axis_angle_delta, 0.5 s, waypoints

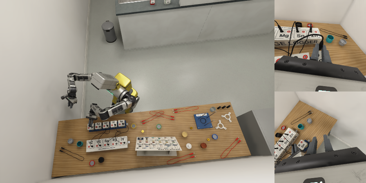R 470 -221 1119, 64 0 -77, 0 -100 0, 23. L 490 2 938, 82 38 -42, 42 -91 0, 11. Base. Camera 372 653 2467, -29 -30 -91, -63 78 -5

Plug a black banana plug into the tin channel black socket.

right position: 0.0 0.0 0.0
left position: -0.1 0.0 -0.9; rotation: 0.46 0.21 0.86 0.1; gripper: 0.0
base: 0.0 0.0 0.0
